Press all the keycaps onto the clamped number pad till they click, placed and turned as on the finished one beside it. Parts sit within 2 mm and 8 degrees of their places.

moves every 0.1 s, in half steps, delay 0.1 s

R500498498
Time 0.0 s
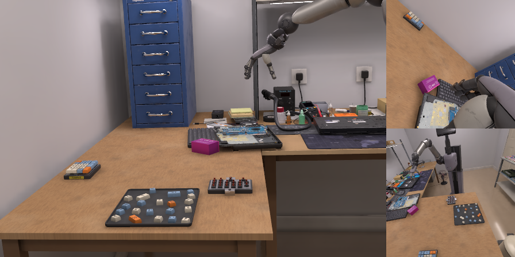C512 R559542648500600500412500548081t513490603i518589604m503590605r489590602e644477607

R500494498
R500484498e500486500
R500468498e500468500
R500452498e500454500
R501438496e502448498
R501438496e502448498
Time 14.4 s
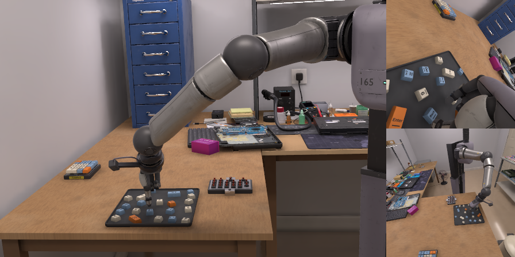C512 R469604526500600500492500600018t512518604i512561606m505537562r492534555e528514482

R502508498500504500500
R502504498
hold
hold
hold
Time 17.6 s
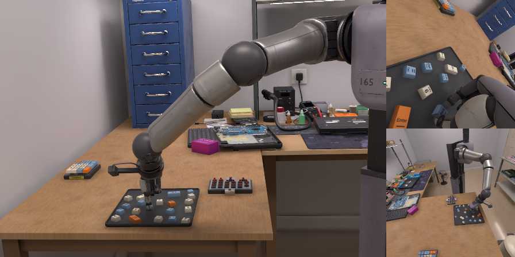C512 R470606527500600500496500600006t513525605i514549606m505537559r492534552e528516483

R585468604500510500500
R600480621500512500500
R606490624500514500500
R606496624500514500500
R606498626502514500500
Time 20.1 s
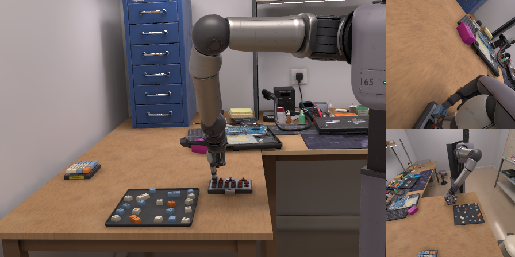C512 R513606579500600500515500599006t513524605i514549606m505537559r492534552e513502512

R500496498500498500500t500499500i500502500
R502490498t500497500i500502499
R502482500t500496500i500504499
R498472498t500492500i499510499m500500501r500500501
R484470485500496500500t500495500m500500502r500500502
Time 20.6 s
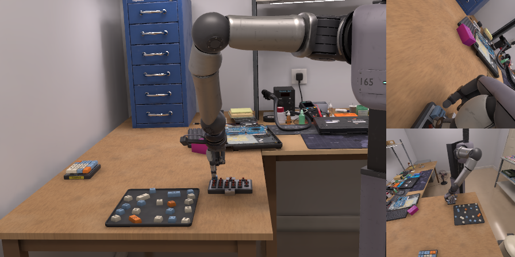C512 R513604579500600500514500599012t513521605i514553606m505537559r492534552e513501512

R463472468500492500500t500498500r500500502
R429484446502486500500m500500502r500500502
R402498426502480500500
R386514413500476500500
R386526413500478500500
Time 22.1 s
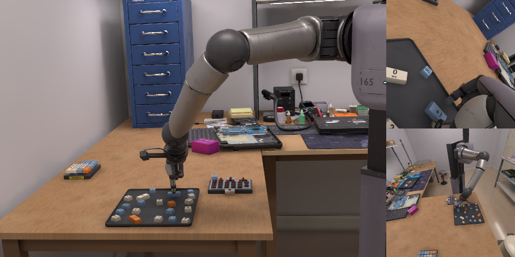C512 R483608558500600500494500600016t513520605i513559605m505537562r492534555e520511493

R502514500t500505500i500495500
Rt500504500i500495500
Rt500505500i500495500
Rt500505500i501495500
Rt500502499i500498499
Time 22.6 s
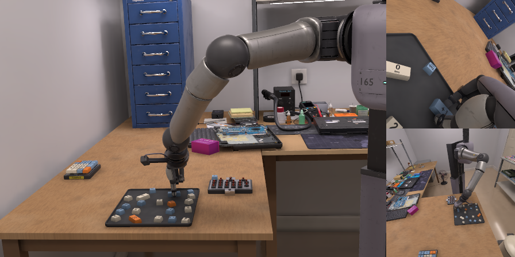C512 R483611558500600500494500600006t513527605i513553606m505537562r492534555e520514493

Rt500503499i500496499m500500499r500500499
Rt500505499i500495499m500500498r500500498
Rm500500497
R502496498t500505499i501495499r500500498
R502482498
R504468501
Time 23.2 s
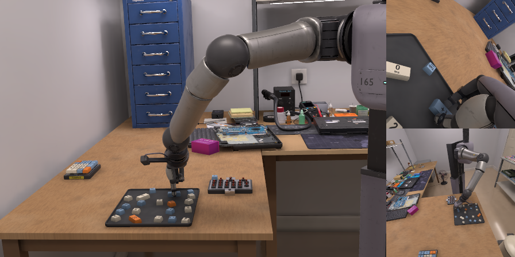C512 R483610558500600500494500600005t513527605i513552606m505537559r492534553e520513493

R521454509500502500500
R544452519498506500500
R575458536498510500500
R602468548500512500500
R619482557500512500500
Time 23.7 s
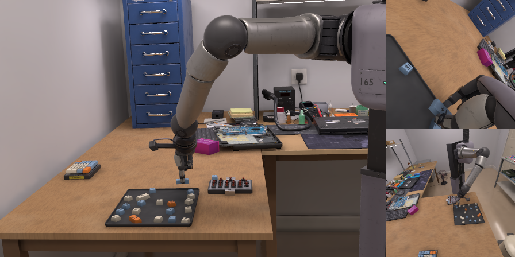C512 R494601563500600500499500600005t513527605i513552606m505537559r492534552e519501496

R626490560500514500500
R626498560500514498500
R621500557500514498500
R596508544500510498500
R568514529500508500500
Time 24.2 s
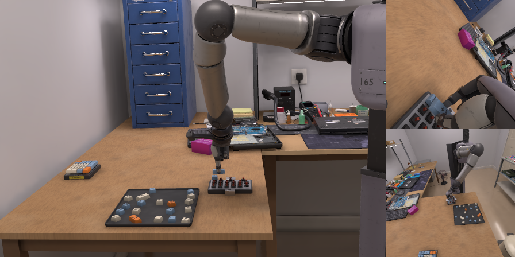C512 R519600575500600500508500600005t513527605i513552606m505537559r492534552e515495508

R536512516
R517506507
hold
hold
hold
R498506498500504500500
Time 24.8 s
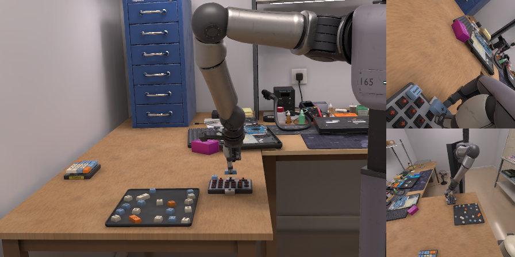C512 R525602577500600500510500599005t513527605i513552606m505537559r492534552e513496517

R499512496502506500500t501505499m500500499r500501499
R499518496502506500500
R500516498
R500512500
R502508500
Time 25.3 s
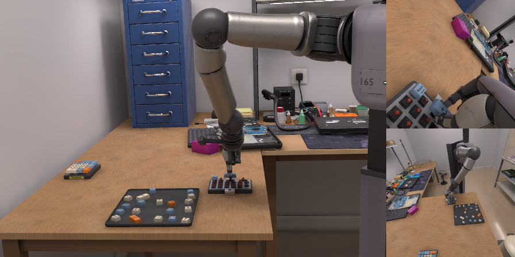C512 R525605577500600501513499599005t513527605i513552606m505537558r492535552e513499515

R502504498
hold
hold
hold
Rt501502499i500498499
R502498500500498500500t500499500i500499500
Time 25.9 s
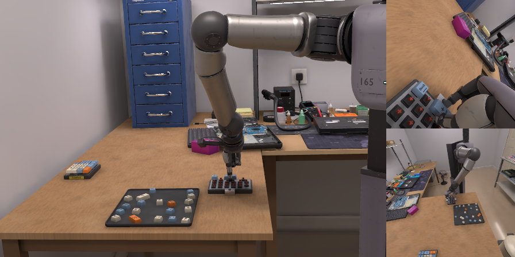C512 R525606577500600500513500599005t513527605i513552606m505537558r492535552e512500515

R502496500t500498500i500501500
R502492500t500497500i500503500
R502482498t500497500i500504500
R499472496500498500500t500496500m500500501
R482468487500492500500t500498500m500500502r500499502
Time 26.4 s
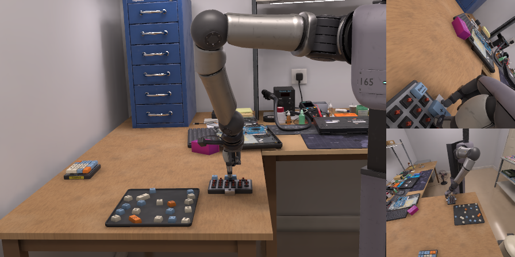C512 R525605577500600500513500599010t513524605i513555606m505537558r492535552e513499515

R459472475500486500500i500500499m500499503r500499503
R430486457500474500500t500501499m500500502
R404500440500464500500m500500502r500500502
R387514432500458500500
R386526429500458500500
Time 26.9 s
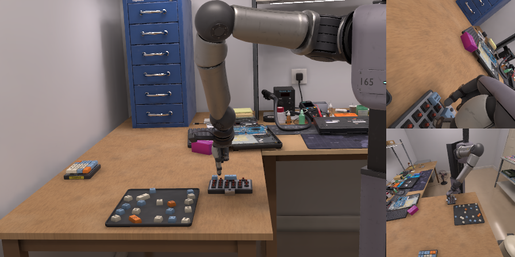C512 R514601571500600500499500600011t513523604i513556605m505536561r492534555e515495506

R408530443500466500500
R437526460500476502500
R469516479
hold
hold
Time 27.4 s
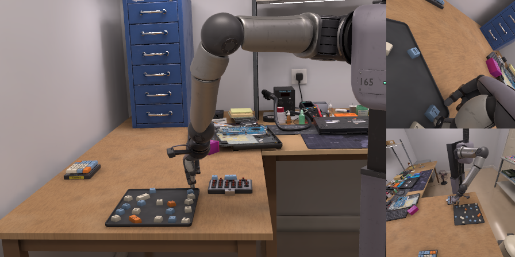C512 R495606560500600500475500597011t513523604i513556605m505536562r492534555e518502497

hold
R502510500
R502518500
R502520500
R502514500
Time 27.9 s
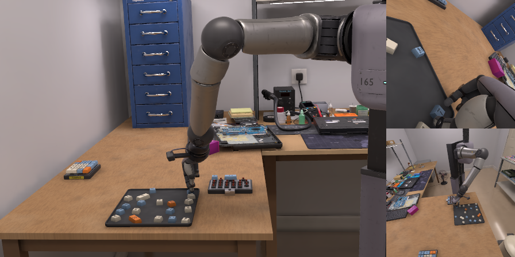C512 R495609560500600500475500597011t513523604i513556605m505536562r492534555e518504497

R502508500
hold
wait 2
Rt500503500i500497500
Rt500504500
Ri500497500
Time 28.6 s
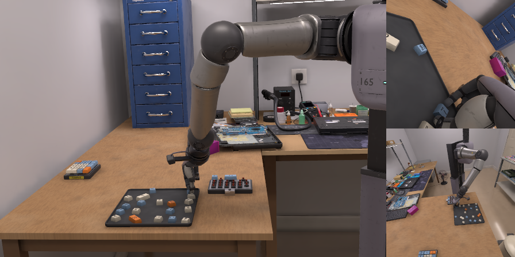C512 R495610560500600500475500597009t513524604i513555605m505536562r492534555e518506497

Rt500503500i500496500
Rt500503500
Rt500501500i500499500
Rt500502499i500498499m500500499r500500499
Rt500504499i500496499m500500498r500500498
hold
Rm500500498r500500498
Rm500500498
hold
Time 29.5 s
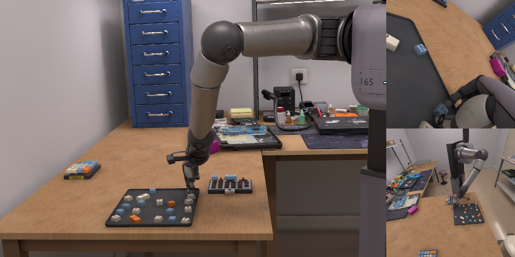C512 R495610560500600500475500597005t513527604i513552605m505537559r492534552e518506497

R502496500
R502484500
R502468500500498500500
R506454501500482500500
R512450504500460498500e493436533
R521458509500430498500e484438562
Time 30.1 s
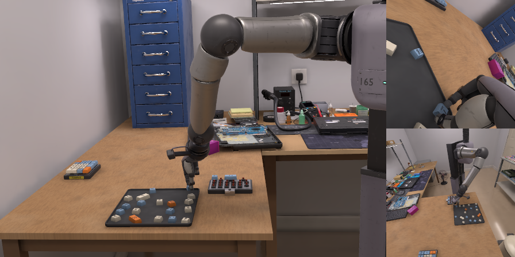C512 R495606560500600500472500596005t513527604i513552605m505537559r492534552e518501498

R529470511500406500500e480454578
R533484509498390500500e476482585
R533492507498386500500e478512577
R533498507498384500500e479536568
R535498510498384500500e481550554
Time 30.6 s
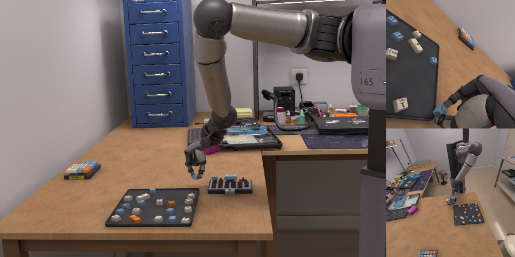C512 R501600563500600501413500549005t513527604i513552605m505537559r492534552e513495516

R535498510498384500500
R535498510498384500500
R533498509498384500500
R535498512498382500500
R535498512498384500500
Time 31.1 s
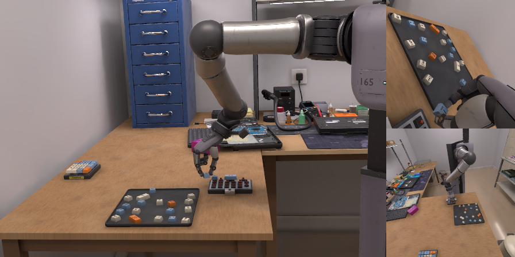C512 R508600565500600501404500471005t513527604i513552605m505537559r492534552e511506523

R535498512498384500500
R533498511498384500500
R533500511498388500500e505540517
R527508508500410500500e504526513
R517514507500438500500
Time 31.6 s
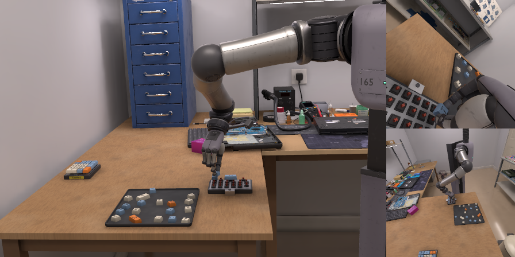C512 R515600568500600500463500407005t513527604i513552605m505537559r492534552e512520528

R510512504500468500500
hold
hold
hold
R501506496
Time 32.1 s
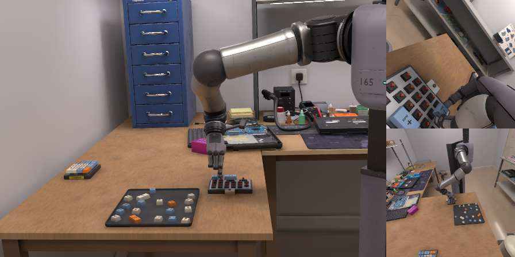C512 R517602569500600500490500401005t513527604i513552605m505537559r492534552e512522529

R501514496
R501518496
R502518498502500500500
R502514498
R500510498
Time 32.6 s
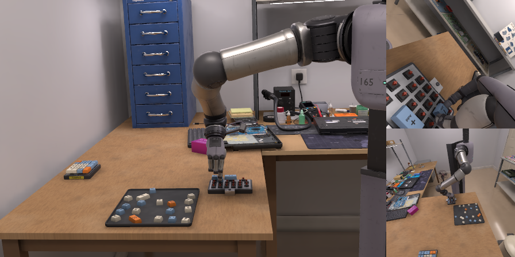C512 R517605569500600500490500401005t513527604i513552605m505537559r492534552e513523530

R500504498
hold
hold
Rt500502500i500498500
R500498500500498500500t500499500i500499500
R500496500t500498500i500501500
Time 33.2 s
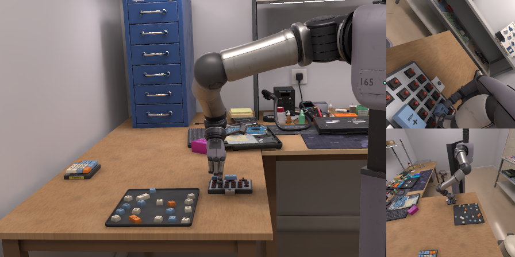C512 R517606568500600500490500400005t513527604i513552606m505536558r492534552e513524530

R500492498t500497500i500503500
R502482498t500496500i500504500
R498472498t500493500i500507500m500500501r500500501
R481470489500506500500t500494500m500500502r500500502
R457474477500512500500r500500502
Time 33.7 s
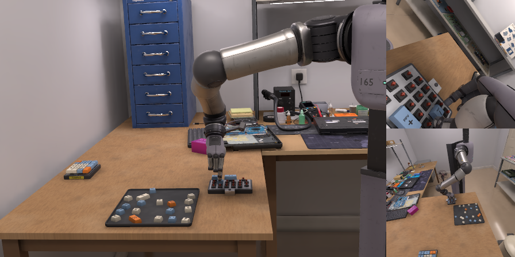C512 R517603568500600500491500400014t513521604i513558606m505536559r492534553e512523529

R425484462500520500500m500500502r500500502
R395492447500528500500m500500502
R378496438500532500500
R373498435500534500500
R373500435500534502500
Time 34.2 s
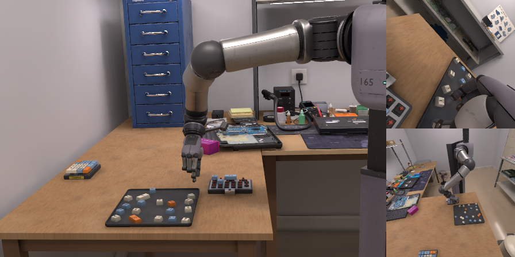C512 R496601559501600500473501404018t512518604i513561606m506536562r492534555e511517523

R372506437500534502500
R372516437500534502500
R376526438500534502500
R403528450500528502500
R435524465500520502500
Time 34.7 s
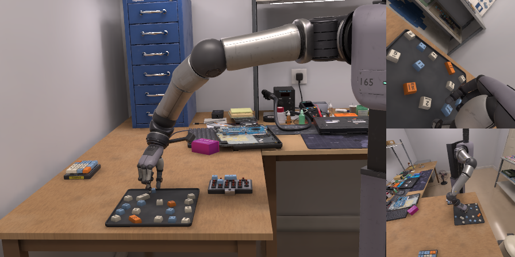C512 R468604546501600500449500414018t512518604i513561606m506536562r492534555e512516520

R466516483
hold
hold
hold
hold
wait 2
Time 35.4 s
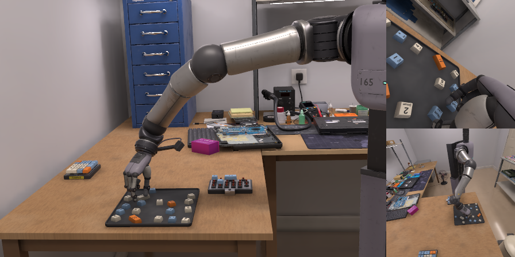C512 R461607543500600500444500417018t512518604i513561606m506536562r492534555e512519521

hold
R502498500
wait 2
R504510501t500505500i500494500
R504520501
R502520500t500505500i500493500
R502514500t500504500i500493500
Rt500504500i500493500
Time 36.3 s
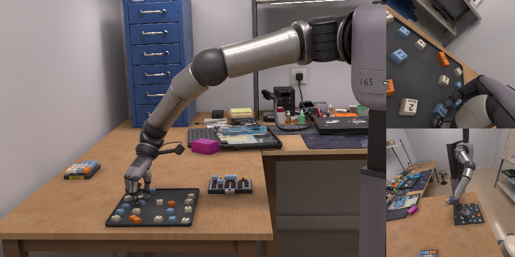C512 R461610543500600500444500417009t513524604i513554606m506536562r492534555e512521522

Rt500504500i501493499
Rt500501500i501496499
Rt500503499i501495498m500500499r500500499
Rm500500498r500500498
Rt501504499m500500497
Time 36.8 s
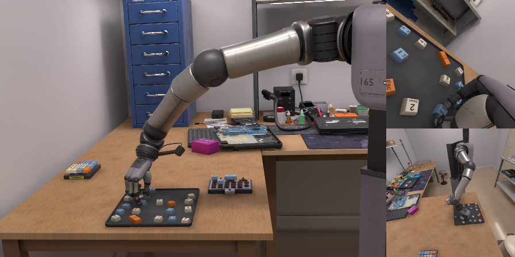C512 R462610543500600500444500417006t512524605i513550606m506536561r492534555e512522522

Rr500500498
R500496498
R500482498
R504468501500496500500
R519454505500482500500
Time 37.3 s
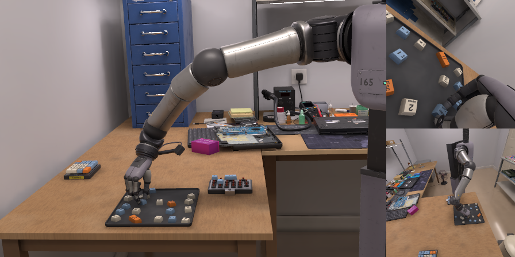C512 R462609543500600500444500417006t513524605i513549605m506537559r492534552e512521522

R538450514500462500500
R565458524500432500500
R588468534500408498500
R603482541500392498500
R609490541500386498500
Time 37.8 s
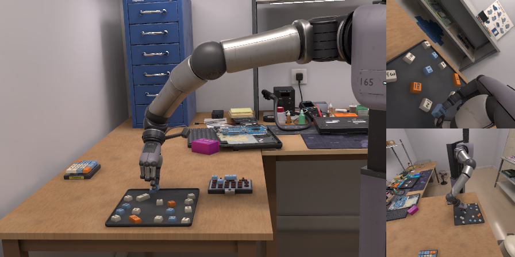C512 R473601548500600501485501401006t513524605i513549605m506537559r492534552e512517521

R611496542500386498500
R611498540500386498500e509524471
R611498540500384498500e511518457
R609498539498384498500
R609498541500384498500
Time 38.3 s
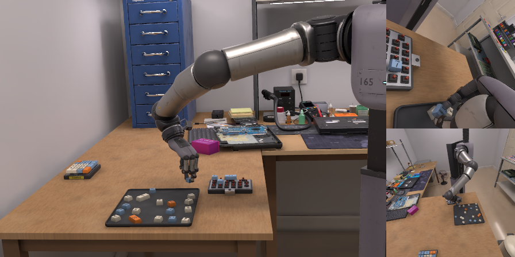C512 R497600556499600501566501425006t513524605i513549605m506537559r492534552e513522517

R605500539500388498500
R586506532500410498500
R561514522501436496500
R534514514500464498500
R515508506
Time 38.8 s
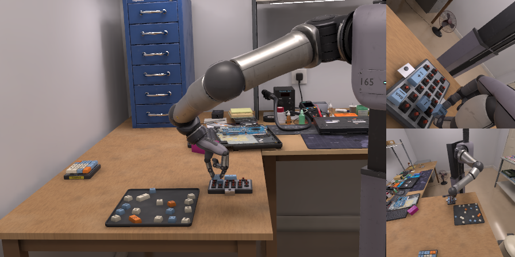C512 R517602563500600500599500486006t513524605i513549605m506537559r492534552e519528502

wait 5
R500500498
hold
hold
hold
R500506498
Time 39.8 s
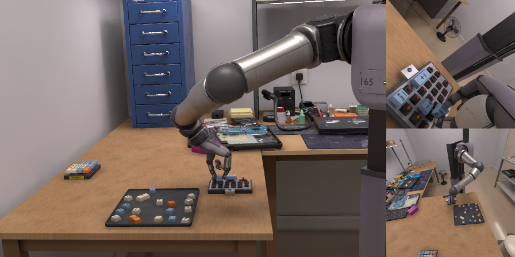C512 R517602563500600500599500488006t513524605i513549605m506537559r492534552e519529501

R501512496
R502516498
R502516498
R502512500
R500508500
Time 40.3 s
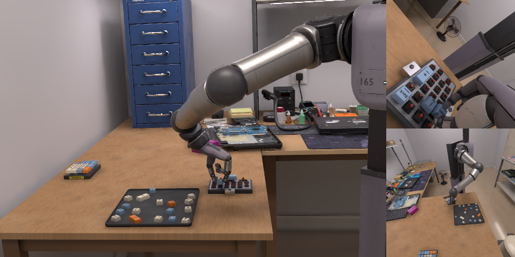C512 R517605563500600500599500488006t513524605i513549605m506537559r492534552e520530502

R500504500
R502502498
hold
hold
hold
R500498500500498500500t500502500i500498500
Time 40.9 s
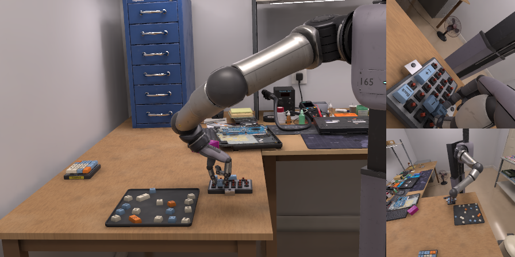C512 R517606563500600500599500488006t513525605i513550605m506537559r492534552e520531502

Rt500501500i500499500
R500496500t500498500i500501500
R502492498t500496500i500502500
R502480498t500495500i500504500
R499472496500502500500t500491500i500509500m500500501r500500501
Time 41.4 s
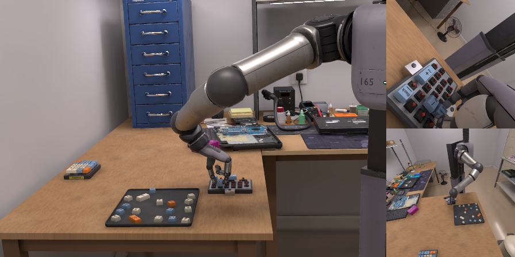C512 R517606563500600500599500488008t513524605i513551606m506537559r492534552e520531502

R480468487500516500500t500496500m500500502r500500502
R458472471502538500500r500500502
R421484451502568500500m500500502r500500502
R393492433500594500500
R375496422500608502500
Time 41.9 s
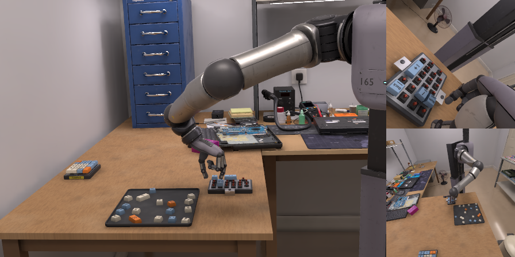C512 R510601559500600501595500469019t513518605i513560606m506536561r492534554e517526504

R371498417500614502500
R370500415498616502500
R368504414498616502500
R367516416498616502500
R371524419500612502500
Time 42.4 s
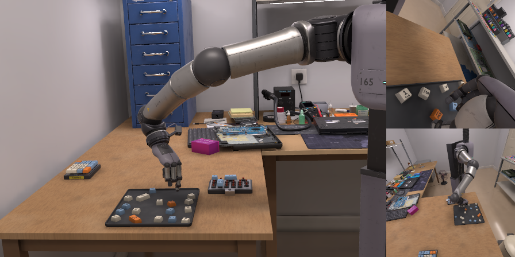C512 R481601542501600501539501408019t513518605i513560606m506536562r492534555e513520516

R397528433498592502500
R429524452497564504500
R461516476499536504500
hold
hold
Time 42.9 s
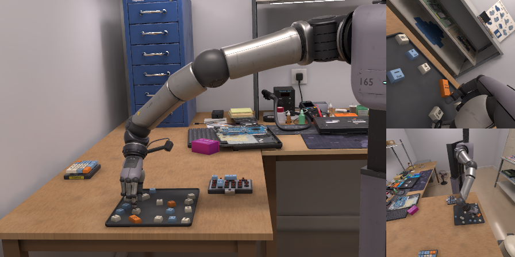C512 R460606529501600500479500402019t513518605i513560606m506536562r492534555e513522519

R502500498
hold
hold
hold
R502510500t500506500i500493500
R504522501
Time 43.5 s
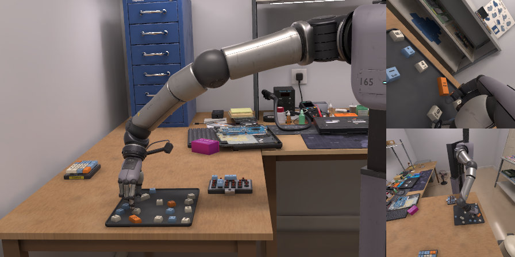C512 R459607529500600500477500403018t513518605i513560606m506536562r492534555e513522518

R504522501t500506500i500492500
R502512500t500505500i500492500
R502504500t500504500i501492500
Ri501493499
Rt500504499i501494498
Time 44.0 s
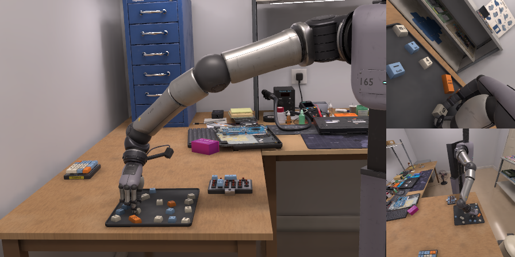C512 R460610529500600500477500403006t513524605i513550607m506536562r492534555e513525520

Rm500500498r500500498
Ri500496498
Rm500500498r500500498
hold
R502496498
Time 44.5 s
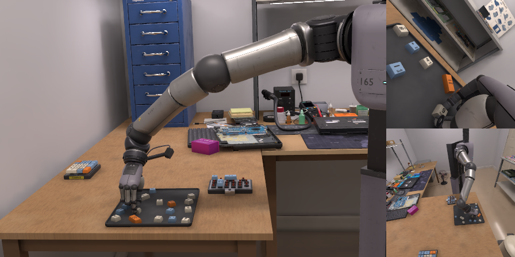C512 R460610529500600500477500403006t513524605i513549606m506537560r492534553e513525520

R502484498
R504468501500502500500t501504499m500500499r500501499
R519454511500512500500
R542450529500528500500
R573456552500550500500
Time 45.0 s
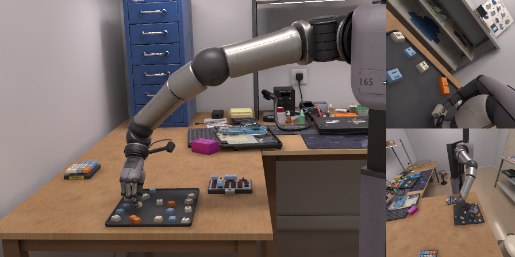C512 R462604531500600500470500405006t513524605i513549606m506537559r492535552e512517516

R600466570500566500500
R616480583500576500500
R622492586500582498500
R624498588500582498500
R624500586500582498500e495482534
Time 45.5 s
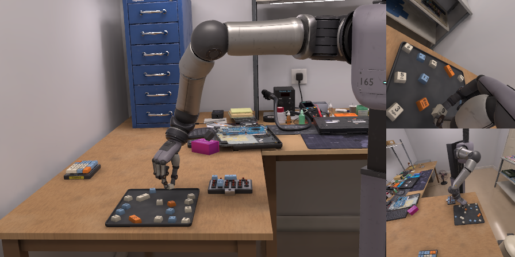C512 R483600546499600500428500431006t513524605i513549606m506537559r492535552e512505514

R624498586500582498500e493490541
R622498586500582498500e494500554
R620498586500582500500
R616500583500578500500
R595508568502564500500
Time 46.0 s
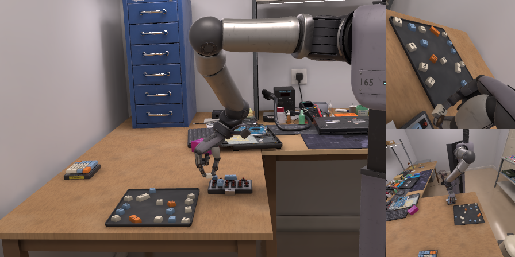C512 R511600565500600500401500487006t513524605i513549606m506537559r492535552e511503524

R566514545500544498500
R535512522500524498500
R515506508
hold
hold
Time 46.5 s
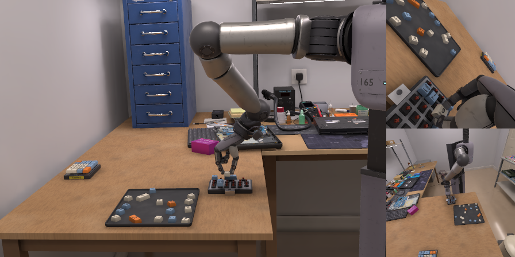C512 R522602573500600500401500514006t513524605i513549606m506537559r492535552e511505535

hold
R498506498502498500500
R498512498502496502500
R498518498
R500516498
R500514500500500500500
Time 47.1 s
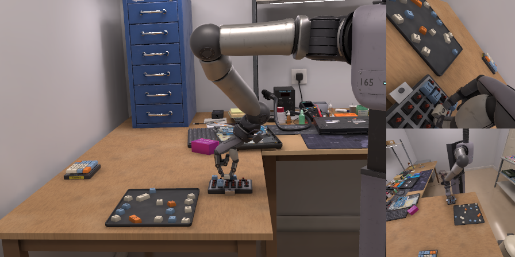C512 R521604573500600501401500512006t513524605i513549606m506537559r492535552e511507536

R502508498
R500504498
hold
hold
hold
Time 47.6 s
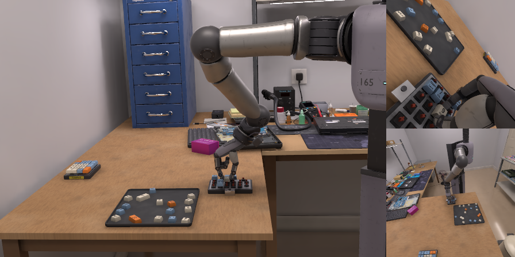C512 R521606573500600500401500512006t513524605i513549606m506537559r492535552e511508537

Rt500502499i500498499
R502498498500498500500t500501500i500501500
R502496498t500499500i500502500
R502492500t500497500i500503500
R500482498t500496500i499503500
